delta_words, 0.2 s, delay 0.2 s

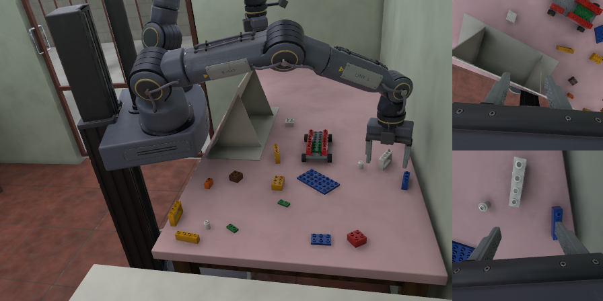R 371 617 901, 0 100 0, 89 0 -45, 84. L 63 360 1226, 0 100 0, 10 0 -100, 53. Base. Camera 1417, -7 50 86, 99 14 0

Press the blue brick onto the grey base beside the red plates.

R right 19 down 15 near 20 cw 2 L right 0 B500500500
